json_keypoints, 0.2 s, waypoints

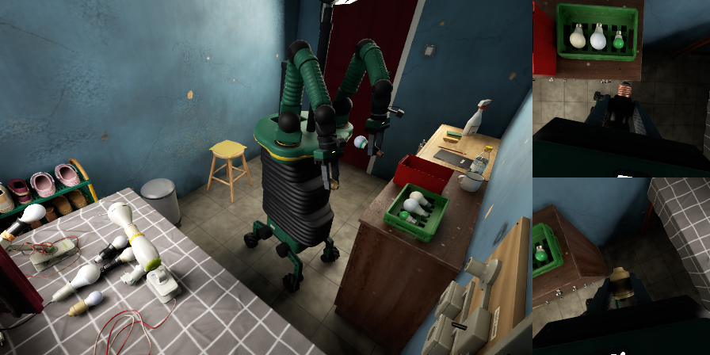R 446 -318 333, 34 0 -94, -1 -100 0, 36. L 424 -19 372, 17 -1 -99, 0 -100 0, 45. Base. Camera 922 -1043 928, -63 53 -57, 62 78 4
{"right": {"points": [405.4, -318.0, 446.3, 446.6, -290.5, 333.5, 446.2, -346.1, 333.5]}, "left": {"points": [403.9, -18.6, 489.8, 424.4, -51.6, 371.7, 424.6, 13.1, 371.4]}, "base": [0.0, 0.0, 0.000]}

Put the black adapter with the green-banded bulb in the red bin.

{"right": {"points": [403.2, -317.8, 447.0, 445.0, -295.0, 334.5, 444.7, -341.0, 334.4]}, "left": {"points": [402.5, -18.8, 490.8, 422.5, -46.3, 372.4, 422.9, 8.5, 372.5]}, "base": [23.0, 74.8, 0.156]}
